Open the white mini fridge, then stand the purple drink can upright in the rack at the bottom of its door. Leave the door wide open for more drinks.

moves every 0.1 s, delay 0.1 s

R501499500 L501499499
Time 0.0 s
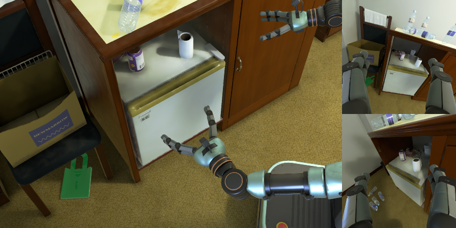C554 R582758529405529511517520596126t500425646i512574647m488574647e694686512 L510747418448507585582478553126t500575645i512426647m488426647e612709357

R501500500 L501500500
R500503499e500504500 L500503500e500503500
R500506499e500508499 L500506500e500507500
R500509499e500510500 L500509499e500510500
R501512500e500513500 L501512499e500513500
R501515500e500516500 L501515499e500517500
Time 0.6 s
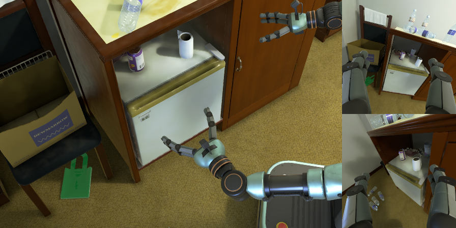C554 R582762529405529511517520596126t500425646i512574647m488574647e693690511 L510750418448507585582478553126t500575645i512426647m488426647e612714358

R501518499e500519500 L501518500e500519500
R500521499e499521499 L500521500e499520501
R500524500e498523498 L500524500e498520501
R500524500e498523498 L500524499e498520501
R500520500e500521500 L501520499e500520500
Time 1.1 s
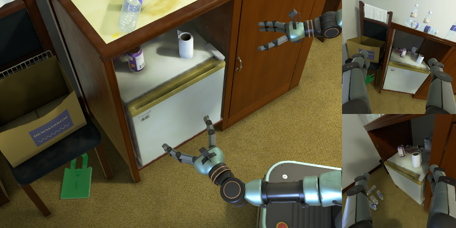C554 R582774529405529511517520596126t500425646i512574647m488574647e693702510 L510763418448507585582478553126t500575645i512426647m488426647e611725358

R501519499e500520500 L501519499e500520500
R501519499e500520500 L501520500e500520500
R500520500e500521500 L500520500e500521500
R500519500e500521501 L500520500e500521500
R501520500e500520500 L500520499e500521500
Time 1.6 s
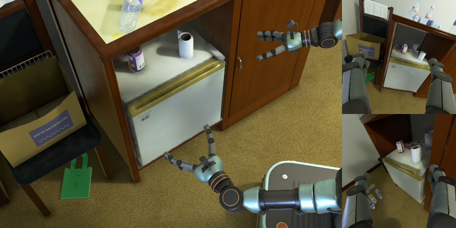C554 R582785529405529511517520596126t500425646i512574647m488574647e693713511 L510774418448507585582478553126t500575645i512426647m488426647e611736358

R501520499e500520500 L501519499e500521499
R500519499e500521500 L501519499e500520500
R500519500e500520500 L501520500e500520500
R500519500e500520501 L500519500e500520500
R501519500e501520501 L500518500e500521500
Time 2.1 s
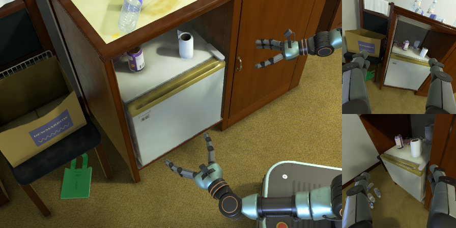C554 R582795529405529511517520596126t500425646i512574647m488574647e693722510 L510784418448507585582478553126t500575645i512426647m488426647e611745358

R501519500e500520500 L500519499e500520500
R501520499e500521499 L501521499e500520500
R500519499e500521500 L500520500e500520500
R500519500e500520500 L500519500e500521500
R500519500e500520501 L500518500e501520500
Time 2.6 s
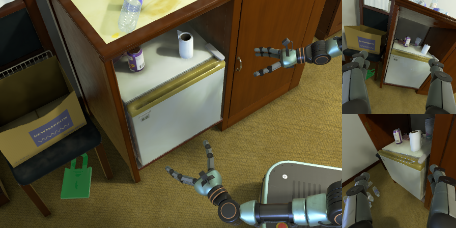C554 R582806529405529511517520596126t500425646i512574647m488574647e693733510 L510795418448507585582478553126t500575645i512426647m488426647e611756358

R501521500e500521500 L501521499e500521500
R500520499e500521500 L501520499e500520500
R500519499e500520500 L501519499e500520500
R500518500e501519501 L500518500e500520500
R501519500e500520500 L500520500e500520500
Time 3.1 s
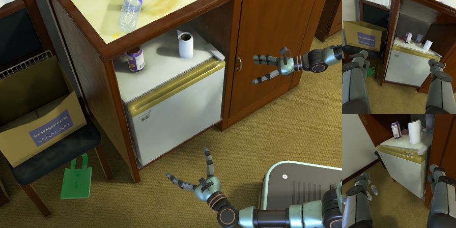C554 R582819529405529511517520596126t500425646i512574647m488574647e693747511 L510807418448507585582478553126t500575645i512426647m488426647e611769358

R501519500e500520500 L500519500e500520500
R501520500e500521500 L501520500e500520500
R500520499e500520500 L501520499e500520500
R500520499e500521499 L501520499e500520500
R500518500e500520501 L500518500e500520500
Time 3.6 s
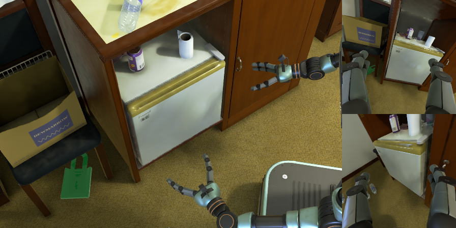C554 R582829529405529511517520596126t500425646i512574647m488574647e693756510 L510818418448507585582478553126t500575645i512426647m488426647e611778358

R500517500e501519501 L500518500e500520500
R501520500e500520500 L500520500e500520500
R501521500e500521499 L500520499e500520500
R500520500e500521500 L501520500e500521500
R500519499e500520500 L501519500e500520500
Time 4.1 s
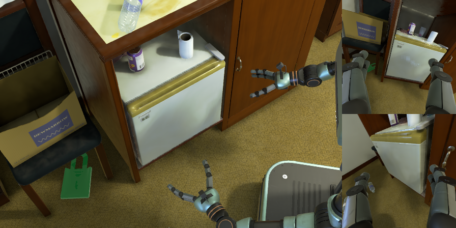C554 R582840529405529511517520596126t500425646i512574647m488574647e693767510 L510829418448507585582478553126t500575645i512426647m488426647e611790358

R501518499e501519500 L500518500e500520500
R500519500e500520500 L500519499e500520500
R500519500e500520500 L500519499e500520500
R500518500e501519501 L500518500e501520499
R500514500e503517503 L500515500e502520499
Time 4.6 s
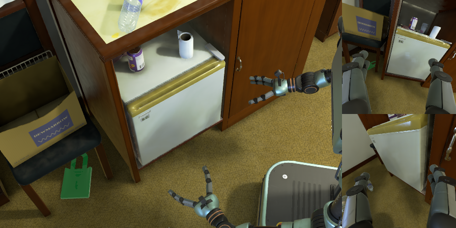C554 R582851529405529511517520596126t500425646i512574647m488574647e693778510 L510840418448507585582478553126t500575645i512426647m488426647e611801358

R501511500e503513503 L501511500e503517498
R501508499e501509501 L501507499e502511499
R501505499e500505499 L501505499e500505500
L500502500
R500500500
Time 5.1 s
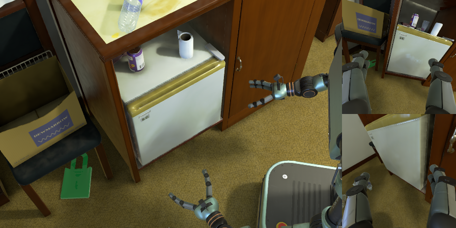C554 R582857529405529511517520596126t500425646i512574647m488574647e694784511 L510846418448507585582478553126t500575645i512426647m488426647e612808357

hold
hold
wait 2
R499500499501500500500
R497500498503499499500
R494500498506498498500
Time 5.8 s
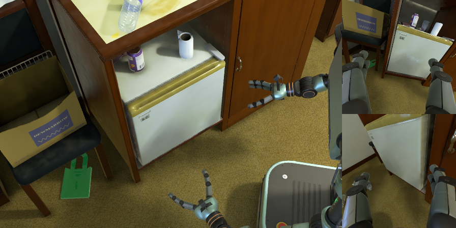C554 R582857529405529511517519597126t500425646i512574647m488574647e693785511 L510846418448507585582478553126t500575645i512426647m488426647e612808358

R491500497508497498500
R489500496509497497500
R487499496511497496500
R485499495514496496500
R483499494516494495500
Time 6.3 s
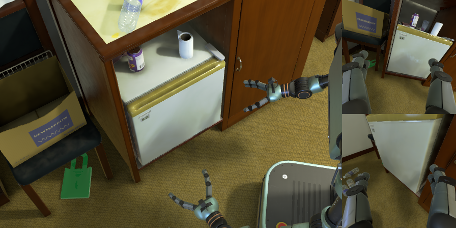C554 R576857527406533511512501599126t500425646i512574647m488574647e691787510 L510846418448507585582478553126t500575645i512426647m488426647e612808358

R481499494517494494500
R480498494518493494500
R478496493520492494500
R478496493522492493500
R477494493523491492500
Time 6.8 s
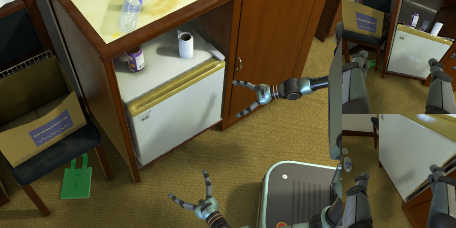C554 R564857523409539512496462592126t500425646i512574647m488574647e685794504 L510846418448507585582478553126t500575645i512426647m488426647e612808358

R476492494524490492500
R476491494524490492500
R476490494524489492500
R476488494525488491500
R478487494525488491500
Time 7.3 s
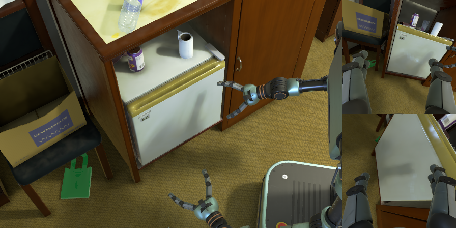C554 R551853520412546514474430566126t500425646i512574647m488574647e678799500 L510846418448507585582478553126t500575645i512426647m488426647e612808358

R478485495525488490500
R479485496525488490500
R480483496525487490500
R482482496524486490500
R483481496523486490500
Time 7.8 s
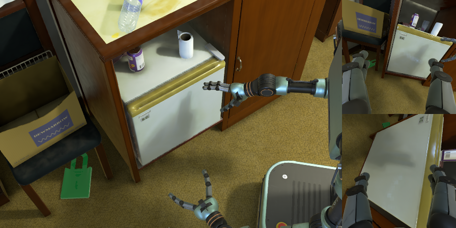C554 R540845517418554518449416518126t500425646i512574647m488574647e667805495 L510846418448507585582478553126t500575645i512426647m488426647e612808358

R486481497522487490500
R487480497521487490500
R489481497519488490500
R490481498518488491500
R492482497517488491500
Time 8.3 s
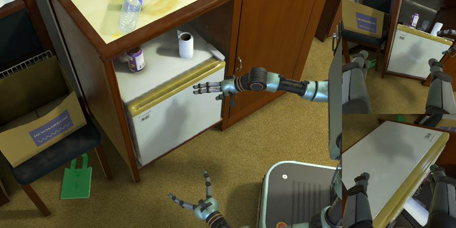C554 R532835516424561521435429472126t500425646i512574647m488574647e656808489 L510846418448507585582478553126t500575645i512426647m488426647e612808358

R493483497516488491500
R495483498514489492500
R496484498512490493500
R497486498511491493500
R498487498510492494500
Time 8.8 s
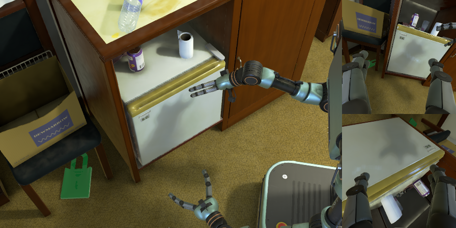C554 R529826514429567523436453439126t500425646i512574647m488574647e645809485 L510846418448507585582478553126t500575645i512426647m488426647e612808358

R498488498508493495500
R499490498507494496500
R500492499506495497500
R500493499504496497500
R500495499502498498500
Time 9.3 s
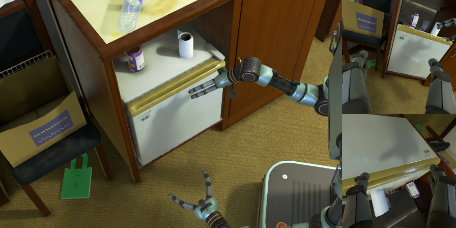C554 R528822514432569524440466428126t500425646i512574647m488574647e641809483 L510846418448507585582478553126t500575645i512426647m488426647e612808358

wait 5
R501499500
hold
hold
R493497500500501499500
R484495501500502498500
R476493501500503496500
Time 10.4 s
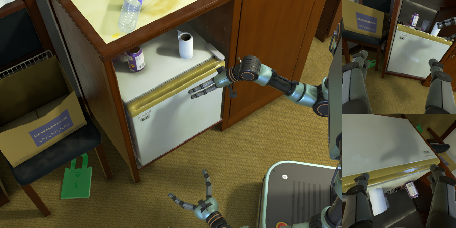C554 R526820513433570525439468428126t500425646i512574647m488574647e635809482 L510846418448507585582478553126t500575645i512426647m488426647e612808358

R471493501499503496500
R466491502499504496500
R465492502500505495500
R467493503500504495500
R472496504499504496500
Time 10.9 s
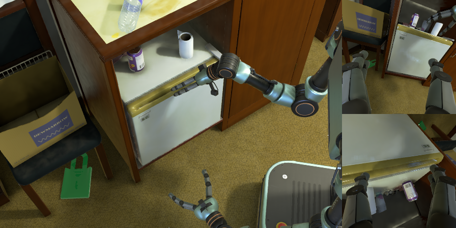C554 R511817514441575528432472432126t500425646i512574647m488574647e616805480 L510846418448507585582478553126t500575645i512426647m488426647e612808358

R480500506
R486503506500501499500
R492508505
R497512504
R500513503
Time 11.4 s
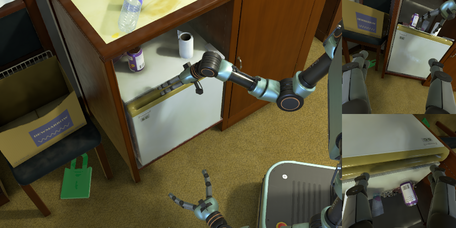C554 R500819517445578530428475435126t500425646i512574647m488574647e605800484 L510846418448507585582478553126t500575645i512426647m488426647e612808358

R500512502
R499512502
R499514504
R499517504
R501519503
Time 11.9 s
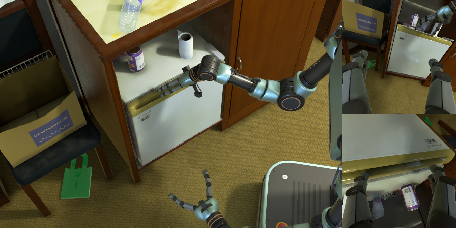C554 R499823517446577532428476435126t500424645i512574647m488574647e605800484 L510845417448507585582478553126t500575645i512426647m488426647e612808358

R503520501t500502501 L500500502
R505520498496496502500 L500500501
R506511495496494503500
R510510491496493502500
R514511487495492502500 L500499501
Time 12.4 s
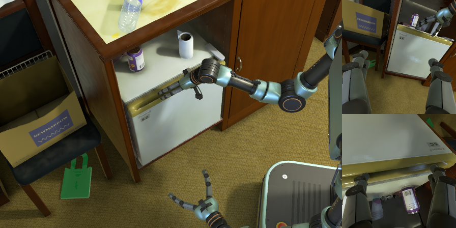C554 R500825517445577532430478432126t500424645i512574647m488574647e608802483 L510846418448507585582478552126t500575645i512426647m488426647e612808358

R517511483495491501500
R521510479493491499500
R525509477491491498500
R529508475489491497500 L501499499
R530506476489490496500
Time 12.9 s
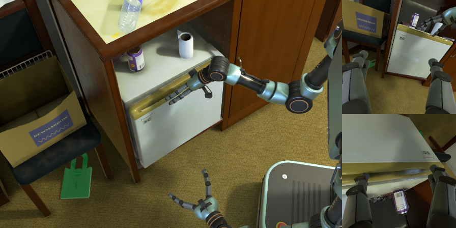C554 R508825509440578517447478418126t500425645i512574647m488574647e617805483 L510846418447507585582478553126t500575645i512426647m488426647e612808358

R528504482490488497500
R527503486491486498500
R531503486492484497500 L500499501
R535503485493484497500
R540503486493483498500
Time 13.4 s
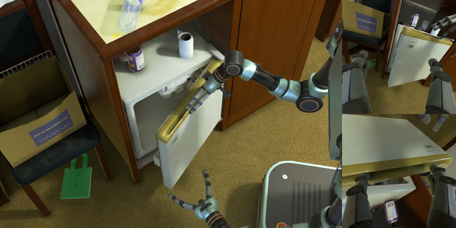C554 R524824500445583494468472410126t500426646i512574647m488574647e628808489 L510846418448507585582478553126t500575645i512426647m488426647e612808357

R542503488493484498500
R542503491494485498500 L500499501
R542503494495487499500
R541503497495488501500t500498499
R541503499495490502500
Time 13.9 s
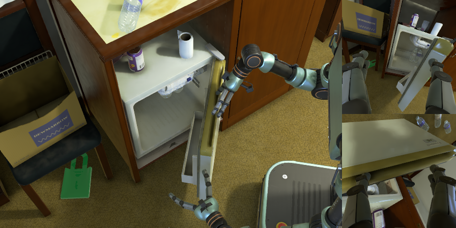C554 R545823495451583475492467406126t500427646i512574647m488574647e649806508 L510846418448507585582478553126t500575645i512426647m488426647e612808358

R539503501496492502500t500497499
R537503503496494502500
R530503504496496502500t500497499
R524503503497497502500t500497499
R516503503497499502500
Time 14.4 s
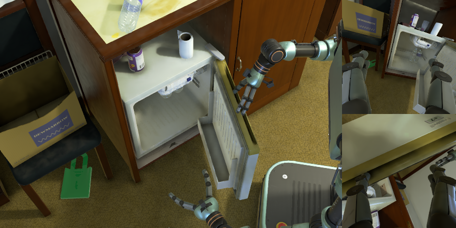C554 R564823497450580467505465407126t500425646i512574647m488574647e670784536 L510845418448507585582478553126t500575645i512426647m488426647e612808358

R511503502497500502500
R508503501497499501500t500498499
R506503500
hold
R503503499
